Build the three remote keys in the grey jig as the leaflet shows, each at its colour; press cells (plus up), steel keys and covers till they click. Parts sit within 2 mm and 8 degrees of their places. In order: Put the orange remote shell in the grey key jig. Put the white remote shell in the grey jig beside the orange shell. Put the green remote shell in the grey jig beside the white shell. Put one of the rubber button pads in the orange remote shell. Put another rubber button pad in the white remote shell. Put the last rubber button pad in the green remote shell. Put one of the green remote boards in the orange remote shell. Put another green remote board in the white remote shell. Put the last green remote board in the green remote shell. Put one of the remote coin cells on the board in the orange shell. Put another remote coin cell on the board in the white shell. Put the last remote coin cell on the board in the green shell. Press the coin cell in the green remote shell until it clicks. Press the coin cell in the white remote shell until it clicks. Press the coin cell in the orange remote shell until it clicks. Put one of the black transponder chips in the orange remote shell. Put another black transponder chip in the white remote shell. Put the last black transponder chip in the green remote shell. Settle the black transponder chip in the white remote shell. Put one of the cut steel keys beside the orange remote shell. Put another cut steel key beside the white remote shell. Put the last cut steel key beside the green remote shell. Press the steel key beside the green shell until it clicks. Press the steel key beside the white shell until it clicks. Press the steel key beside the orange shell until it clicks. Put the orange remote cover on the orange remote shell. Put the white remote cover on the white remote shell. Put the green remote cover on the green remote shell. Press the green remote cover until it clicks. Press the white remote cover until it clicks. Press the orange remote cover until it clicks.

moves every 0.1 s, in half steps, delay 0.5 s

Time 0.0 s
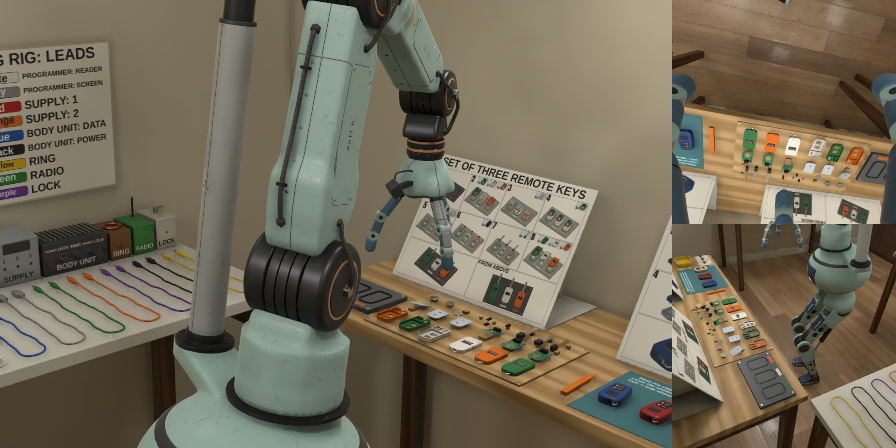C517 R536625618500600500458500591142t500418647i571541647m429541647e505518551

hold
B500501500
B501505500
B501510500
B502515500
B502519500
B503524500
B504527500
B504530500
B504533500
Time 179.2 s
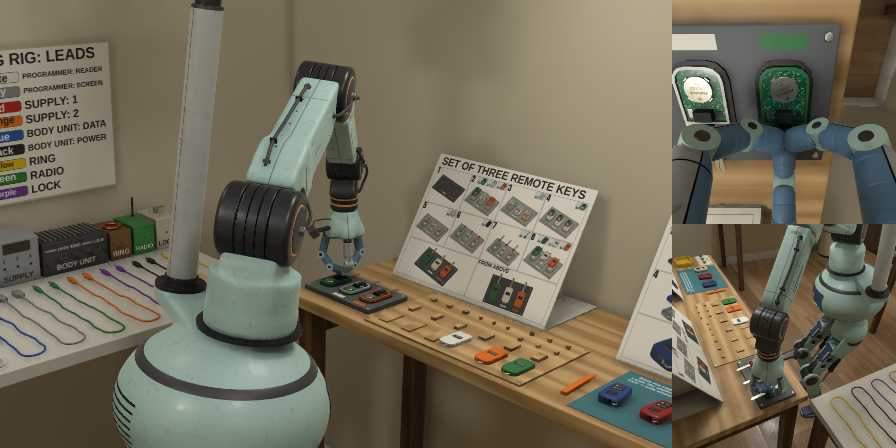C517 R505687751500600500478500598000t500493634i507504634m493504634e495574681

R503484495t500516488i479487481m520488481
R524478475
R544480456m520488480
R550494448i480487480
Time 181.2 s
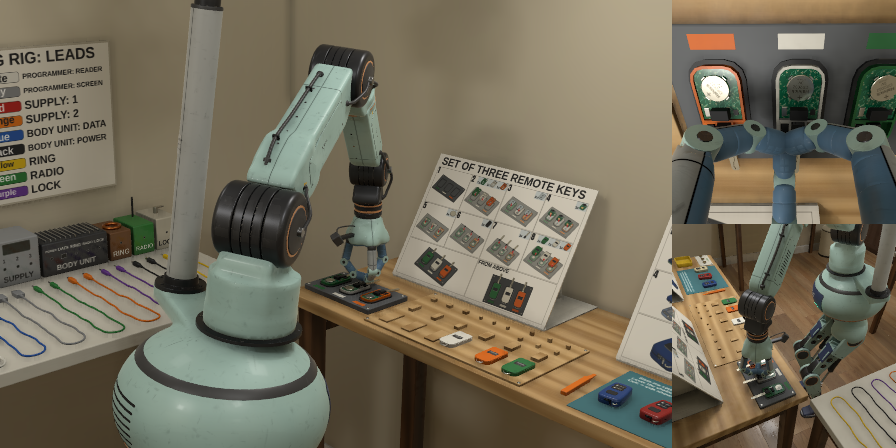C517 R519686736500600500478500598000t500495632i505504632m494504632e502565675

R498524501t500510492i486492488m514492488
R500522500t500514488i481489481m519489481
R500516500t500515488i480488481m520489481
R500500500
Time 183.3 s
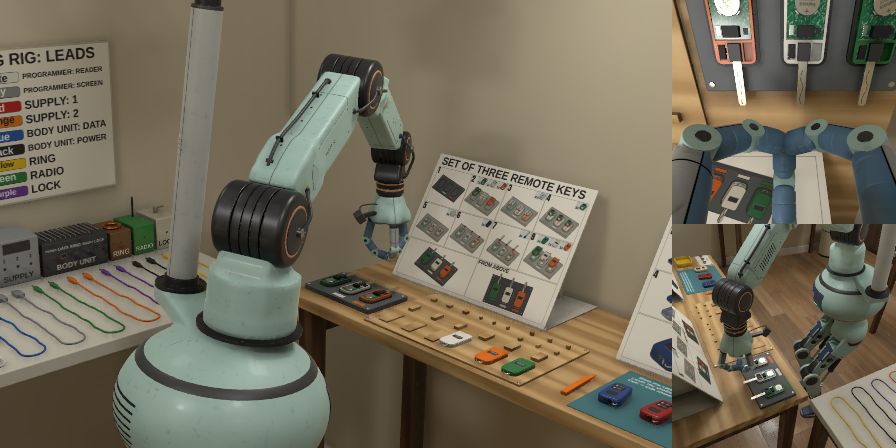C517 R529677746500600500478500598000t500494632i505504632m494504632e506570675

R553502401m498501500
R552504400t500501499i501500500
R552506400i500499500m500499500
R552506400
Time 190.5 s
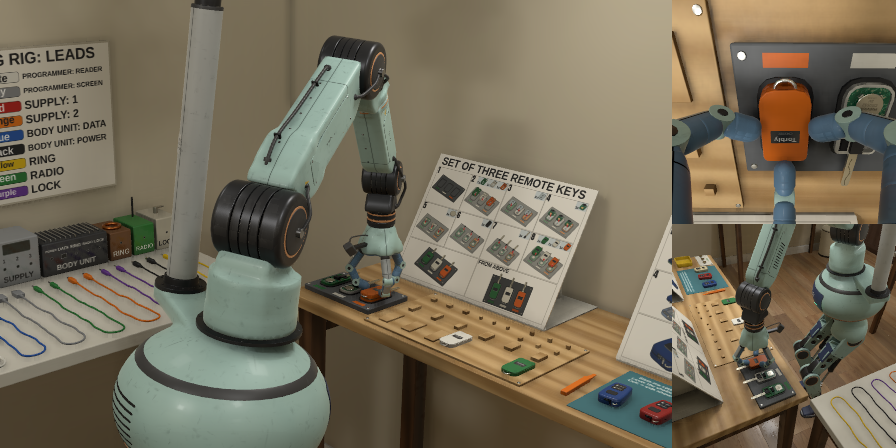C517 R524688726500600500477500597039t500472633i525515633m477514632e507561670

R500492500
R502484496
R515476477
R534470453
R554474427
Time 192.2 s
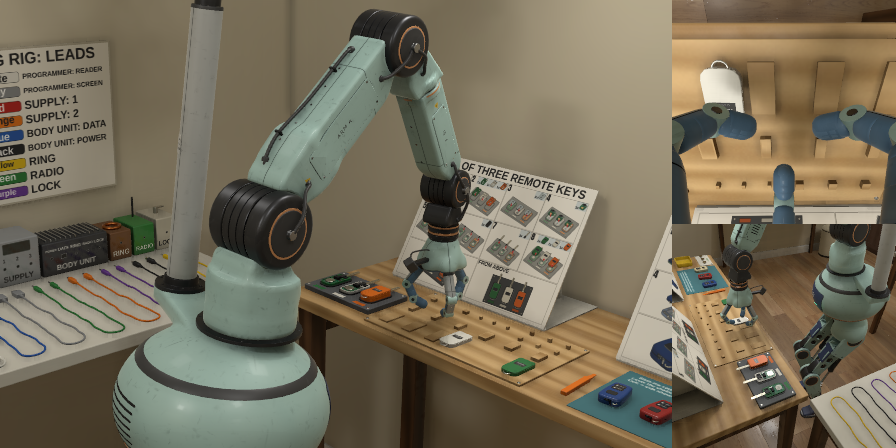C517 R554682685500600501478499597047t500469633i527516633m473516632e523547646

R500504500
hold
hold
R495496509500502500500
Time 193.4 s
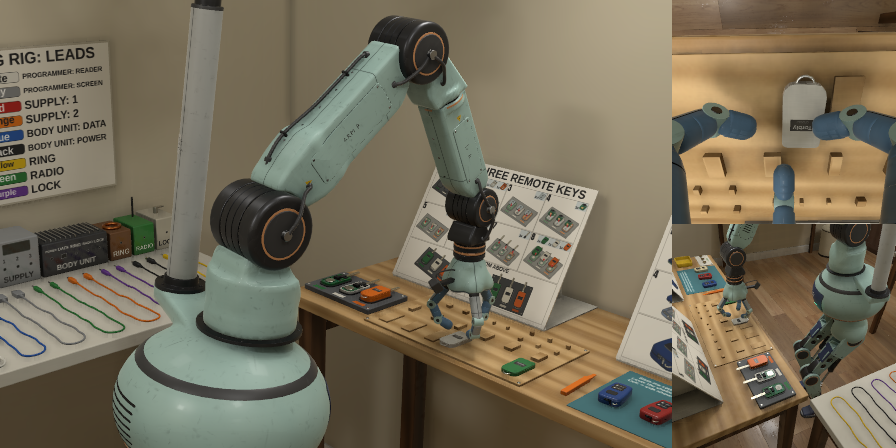C517 R563686673500600500480500598047t500469633i527516633m473516632e529549642

hold
R500508500
R500516500
R500518500
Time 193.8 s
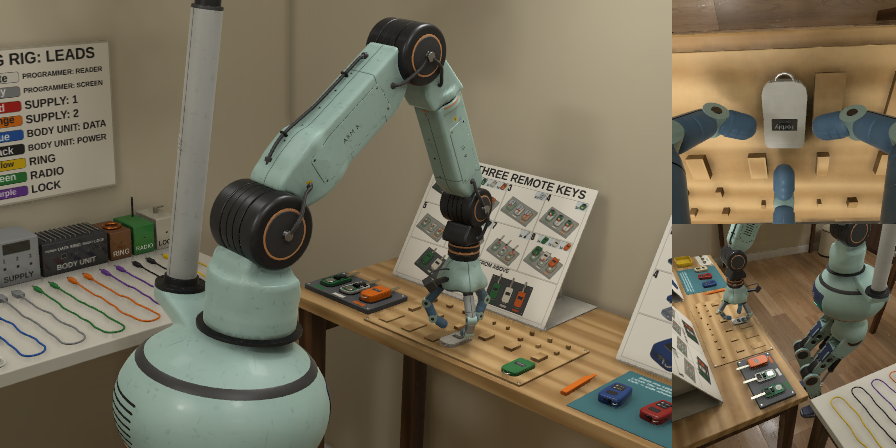C517 R561687676500600500481500598047t500469633i527516633m473516632e528550644

R500516500
R500510500
R500506500
hold
R500502500
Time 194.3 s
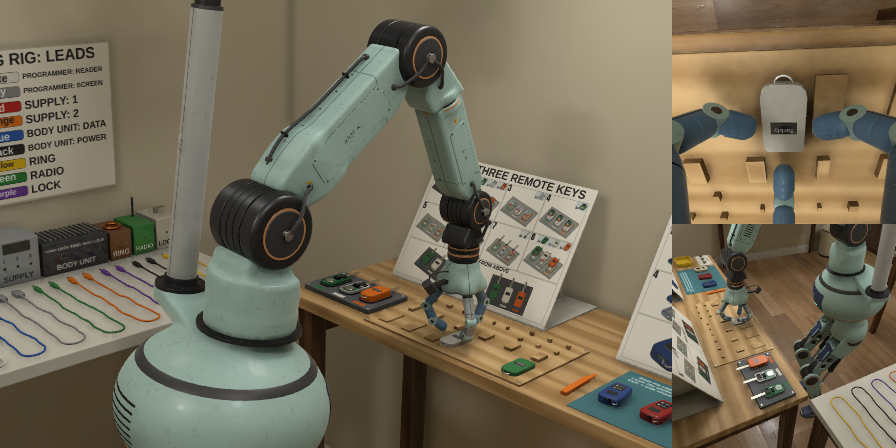C517 R561689676500600500481500598047t500469633i527516633m473516632e529551645

hold
hold
Rt500504500i496497500m504498500
hold
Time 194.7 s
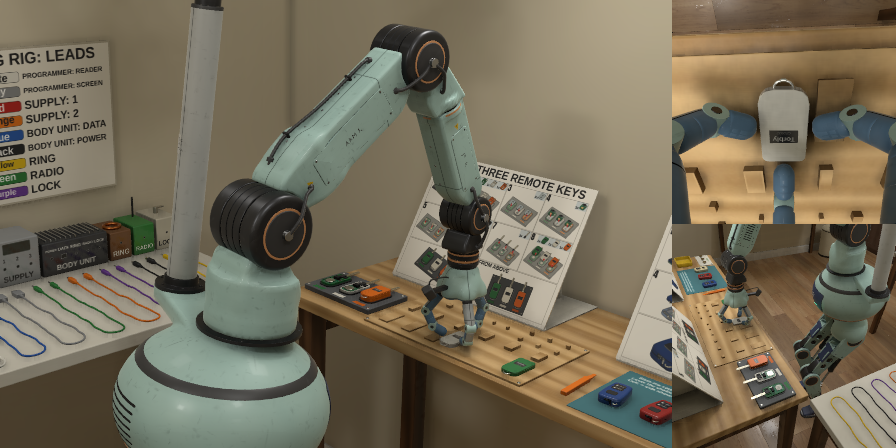C517 R561691676500600500481500598047t500469633i527516633m473516632e530553645

Ri496497500m504498500
Rt500502499i499499499m501499499
Rt500504498i496498498m503498498
hold
R500498500m502499499
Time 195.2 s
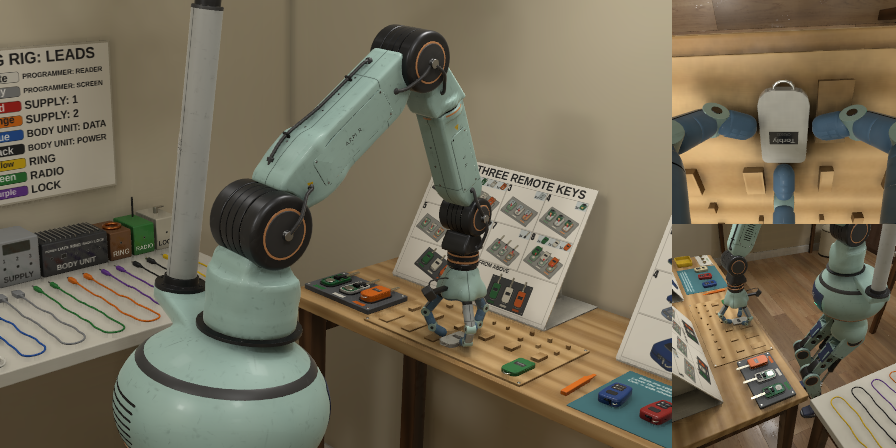C517 R561691676500600500481500598046t500469633i527516633m473515632e530553645

R500492500i497497498
R498484504i497496498m502499500
R484474521
R466468544
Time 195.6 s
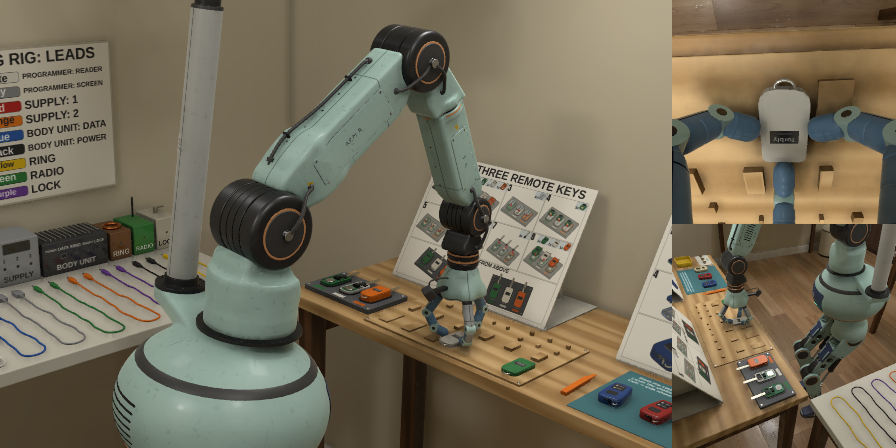C517 R561691676500600500481500598039t500472633i524514633m477513632e530553645

R448472566
R437478581500498500500
R429484587
R429488590
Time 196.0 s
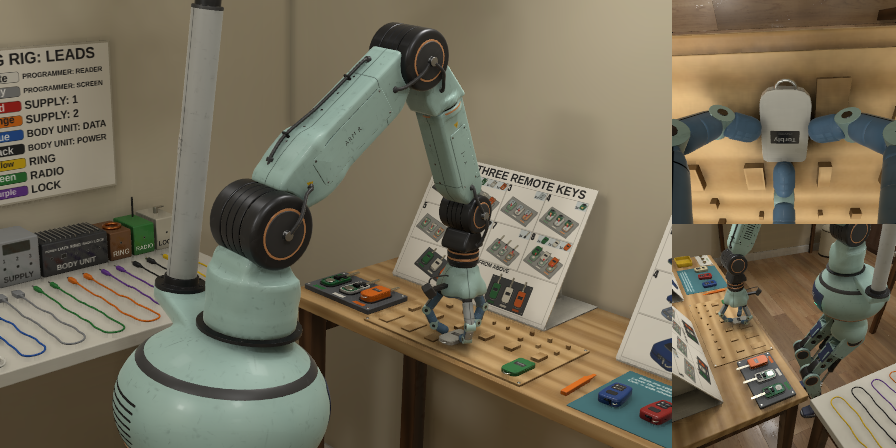C517 R561690676500600500481500598039t500472633i524515633m477513632e529552645

R431492589
R432496587501498502500
R431498589
R429500590
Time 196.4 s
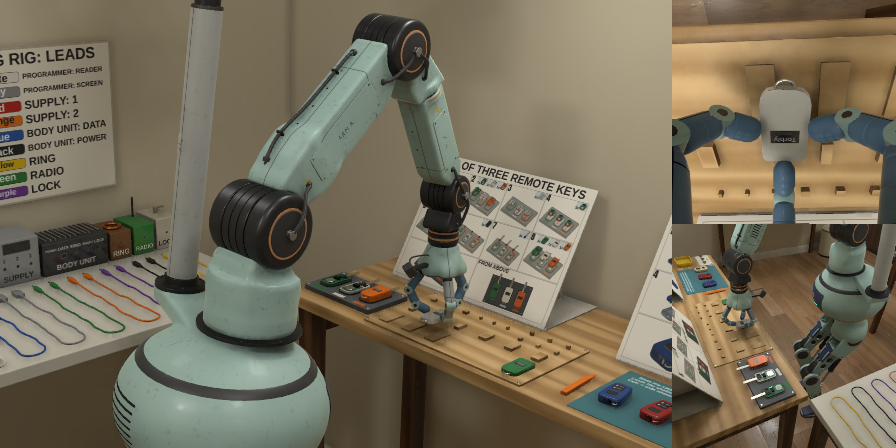C517 R551684689501600500481500598039t500472633i524515633m477513632e521549650

R429502587
R433504585
R440510578
R452514564501498502500
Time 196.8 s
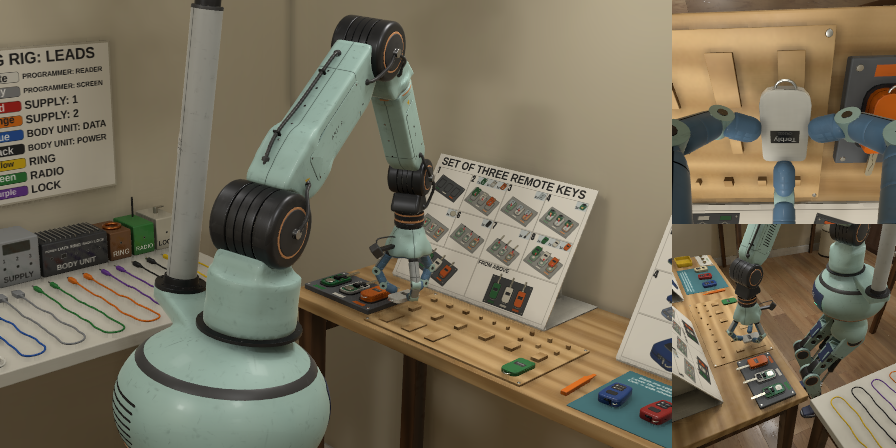C517 R536682709501600499480501598039t500472633i524515633m477513632e512551659

R469516538i497495498m501500500
R487516516
hold
R500502500
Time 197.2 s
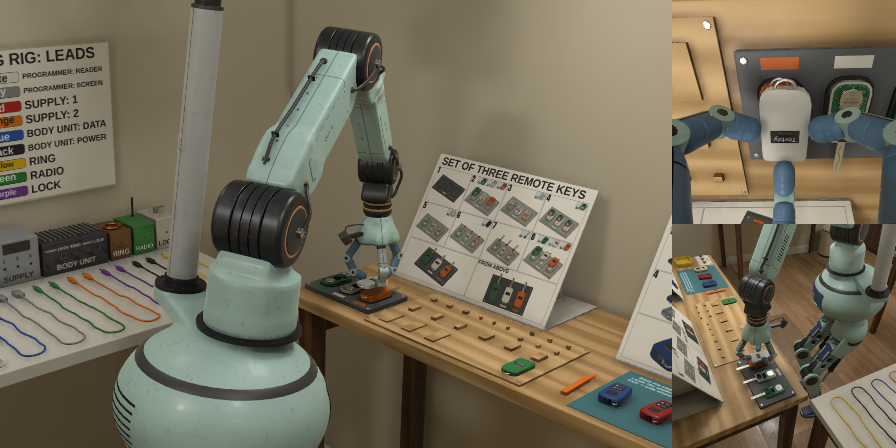C517 R522682726501600499480501598039t500472633i524515633m477513632e504558669

R500500500
hold
hold
R503504500
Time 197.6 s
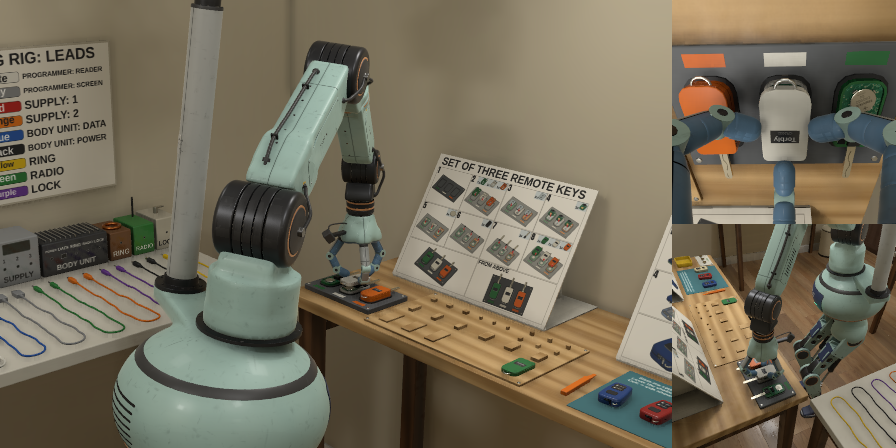C517 R514685738500600499479501598039t500472633i524515633m478513632e500564675

R503510500
R503510500
R500508500
hold
Rt500503499i497496498m500499499
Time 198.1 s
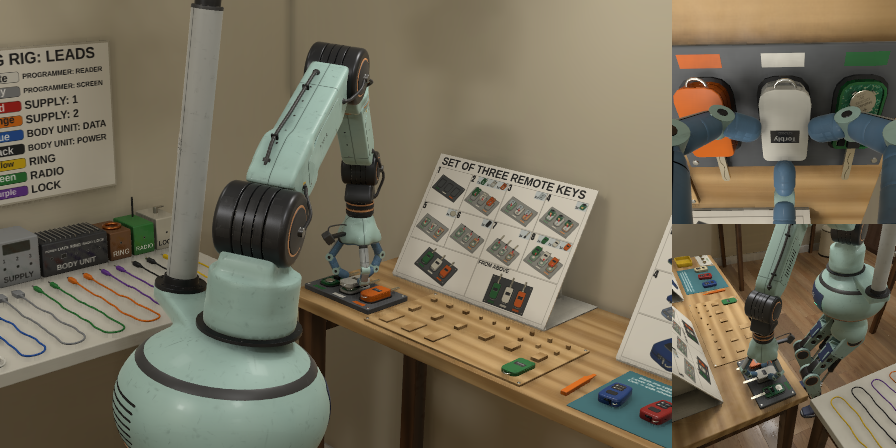C517 R513686738500600500479500598039t500472633i524515633m478514632e500564675

hold
Rm501499499
Ri498497498
Rt500501499i499499499m501500500
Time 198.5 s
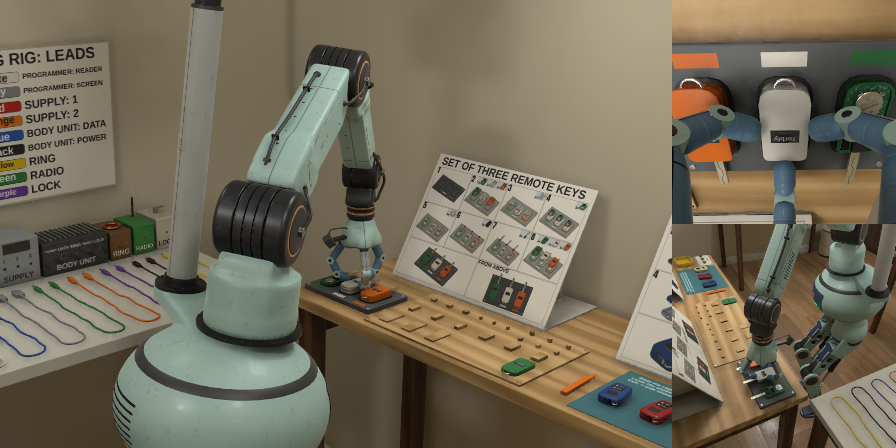C517 R514688738500600500479500598039t500472633i524514633m478514632e501566675

Rt500499500i501501500m499501500
Rt500496500i503502500m497502500
hold
Rm497502500
Ri501500500m498501501
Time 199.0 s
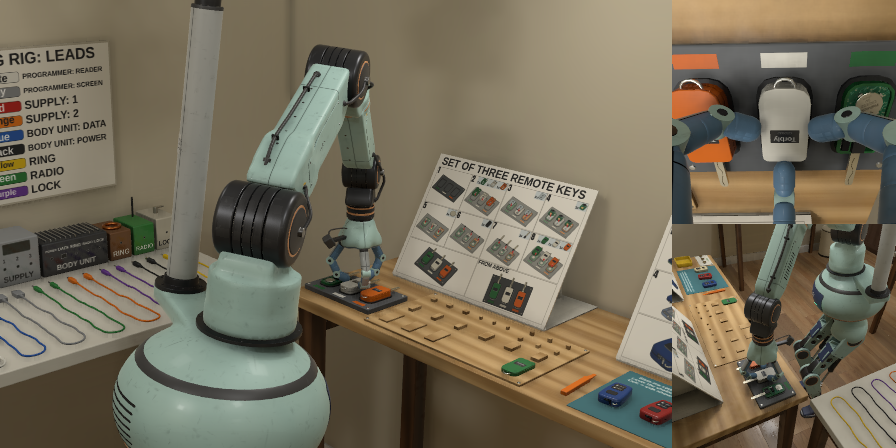C517 R514688738500600500479500598039t500472633i524514633m478513632e501566675

Rm498501501
R500498500
R500492500
R505484496
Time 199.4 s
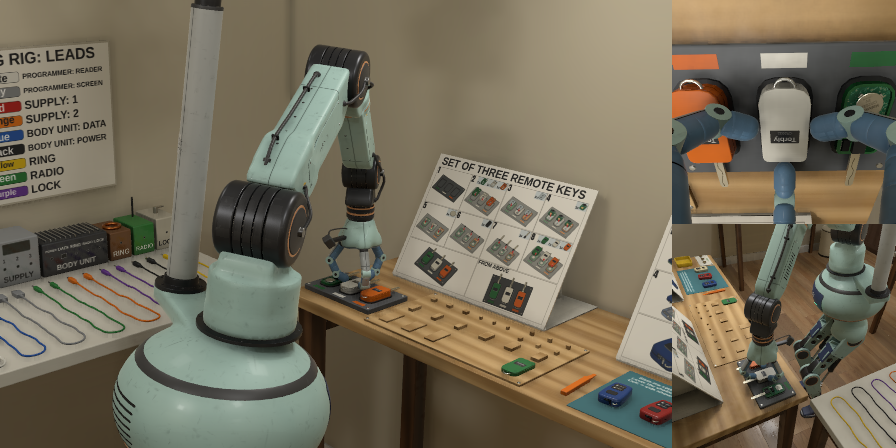C517 R514688738500600500479500598044t500469633i526516633m476515632e501566675

R518478477
R537474454
R559478427
R575484409
R582490398
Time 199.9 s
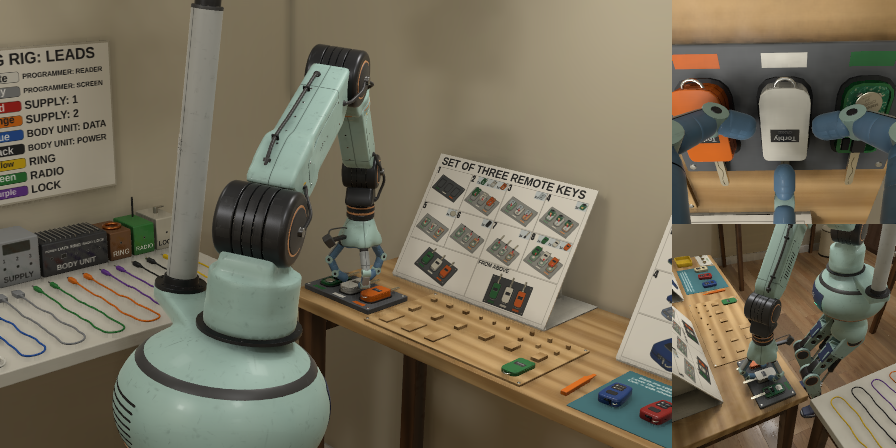C517 R514687738500600500479500598047t500468633i527516633m473516633e500565675

R580494399
R582496401
R582498401
R580500399
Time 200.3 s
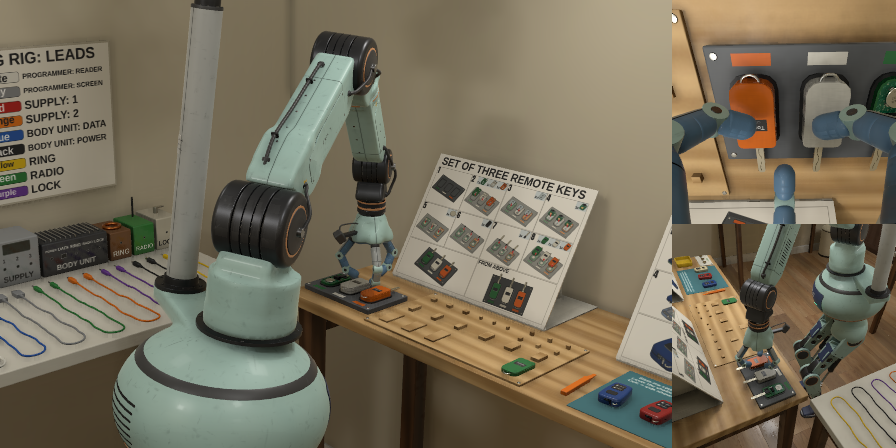C517 R521682728500600500479500598047t500468633i527516633m473516633e504558669

R580502399
R580504399
R583504400
R583506400
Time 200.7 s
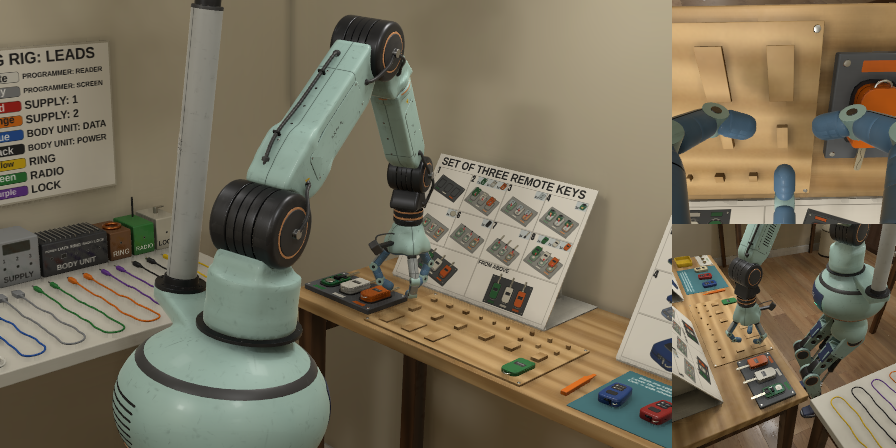C517 R537681709500600501479499598047t500468633i527516633m473516633e514550657

R582508398
R580510399
R579512404
R566514417
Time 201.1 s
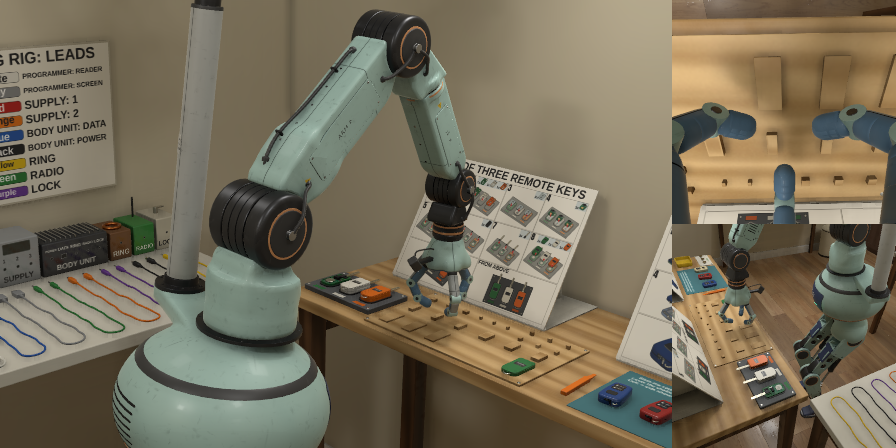C517 R556681684499600501479499598047t500468633i527516633m473516633e523547645

R553516435
R531516462
R513514484
R505510496
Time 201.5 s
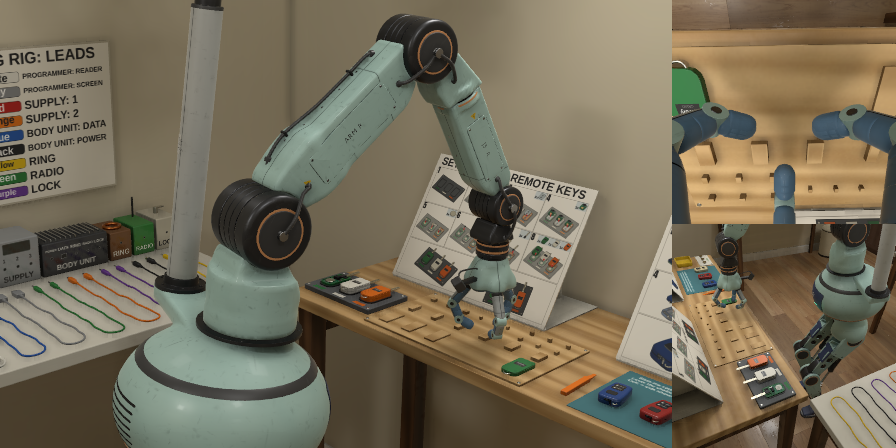C517 R574682662499600501479499598047t500468633i527516633m473516633e533548634

hold
hold
hold
R498508501499498498500
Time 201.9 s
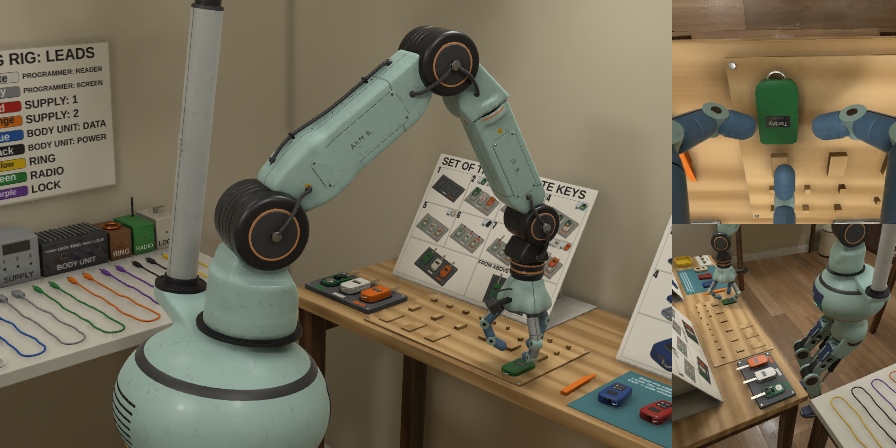C517 R585686648499600501479499598047t500468633i527516633m473516633e540552627

R498516501499496498500
R500518500500496500500
R500514500
R500510500
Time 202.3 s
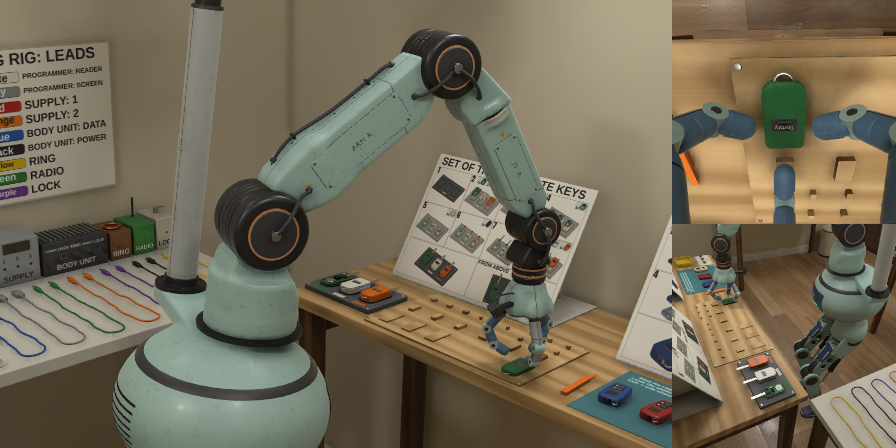C517 R586687647500600500479500598047t500468633i527516633m473516633e541553627

R500508500
hold
hold
hold
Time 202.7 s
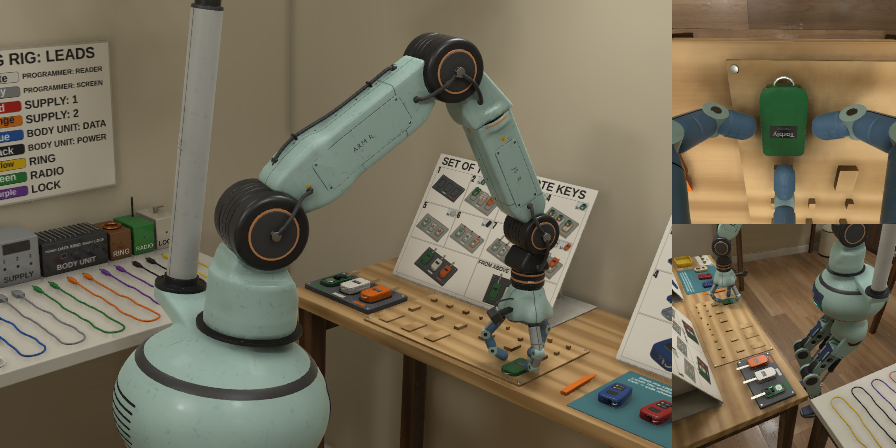C517 R586690647500600500477500597047t500468633i527516633m473516633e542554628

Rt500504500i496497500m504497500
hold
Ri496497500m504497500
Rt500502500i499500500m501499500
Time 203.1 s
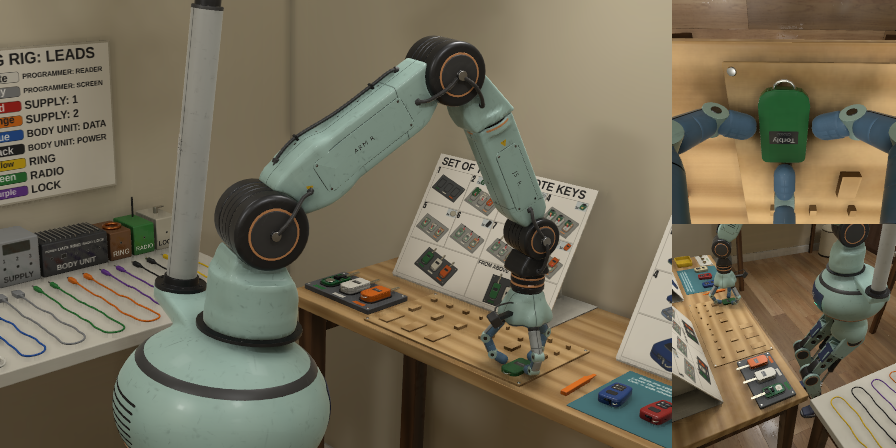C517 R586691647500600500477500597047t500468633i527516633m473516633e542555628

Rt500504498i496498498m503498498
hold
R500496500t500504498
R500488500
R489480512i496496498
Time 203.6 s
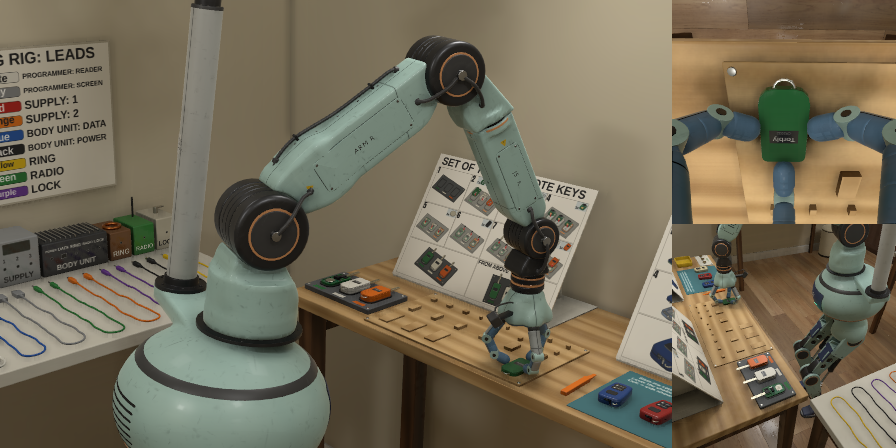C517 R586691647500600500477500597040t500471633i524514633m477514633e542555628

R471474534
R450474559
R431478583
R421484596
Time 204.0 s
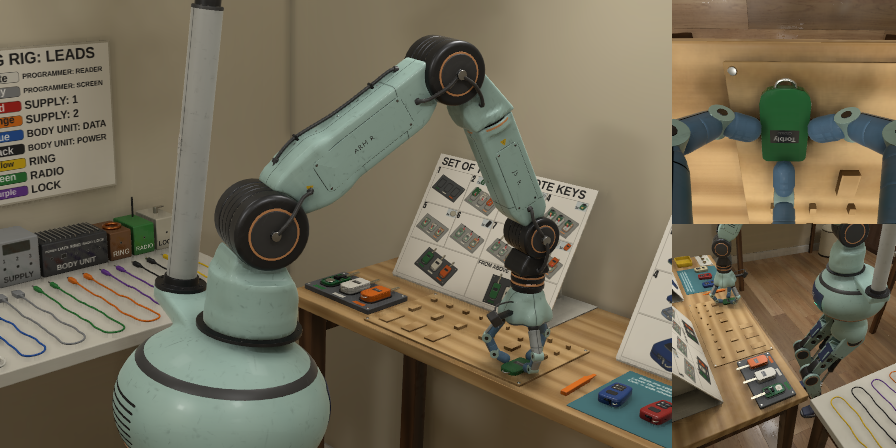C517 R586691647500600500477500597039t500472633i524515633m477513632e542555628

R415488602
R417490600
R418490602i497495498m502499500
R418492602
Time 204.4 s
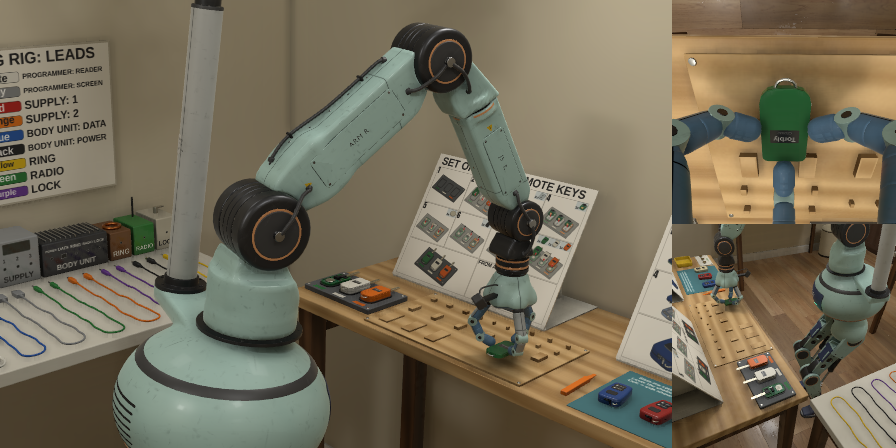C517 R578685656500600500477500597039t500472633i524515633m477513632e537551631

R415496602
R416498599
R417498600
R417498600
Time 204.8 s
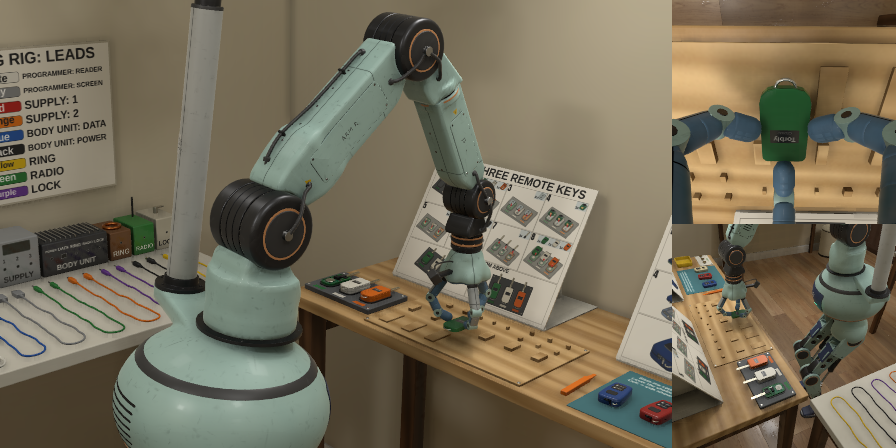C517 R562683676501600499477501597039t500472633i524515633m477513632e527548642

R415498602
R418500599
R417502600
R418504599
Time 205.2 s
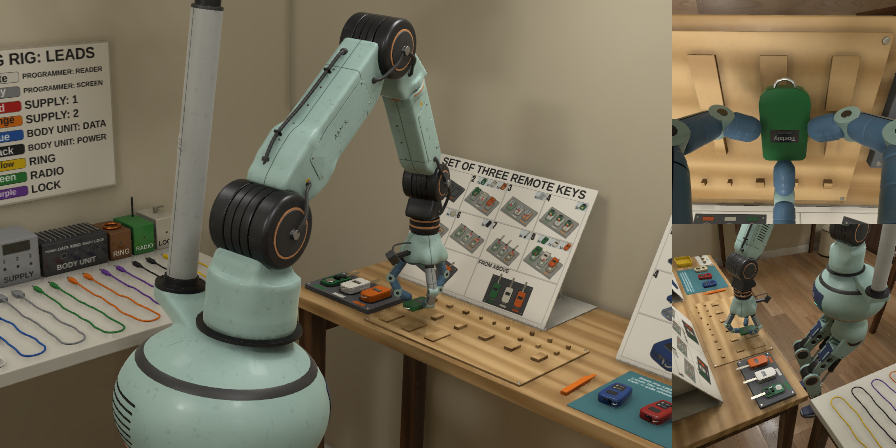C517 R542682700501600499477501597039t500472633i524514633m478513632e517549654

R417506600
R425510591
R438512575
R458512550
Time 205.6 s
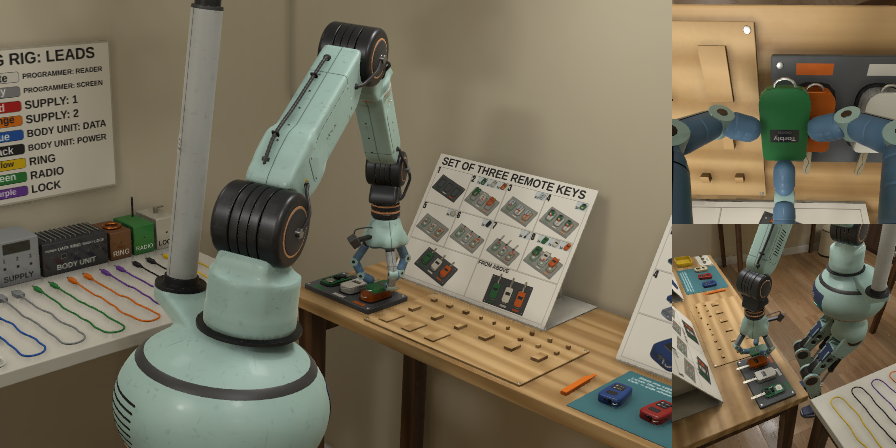C517 R524681723501600499477501597039t500472633i524514633m478513632e507554665

R478514526t500504498i497495497m501500500
R493512511
hold
R500502500501500502500
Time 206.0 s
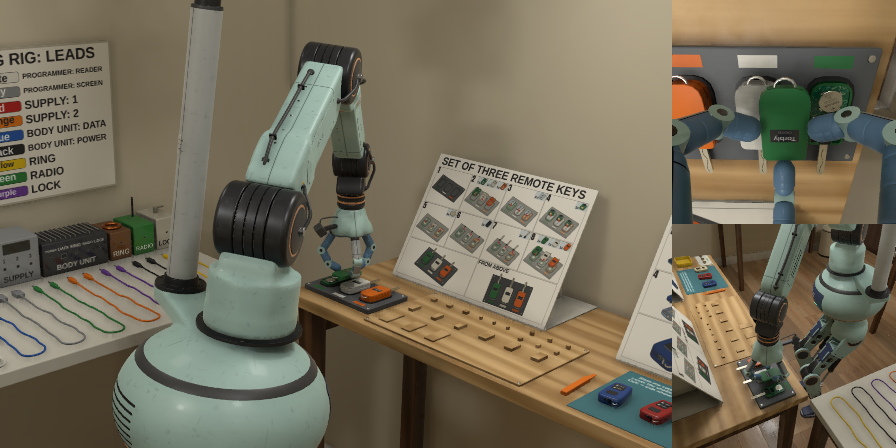C517 R507683743501600499477501597039t500472633i524514633m478513632e497564676

hold
hold
R502504499500502500500
R504510499
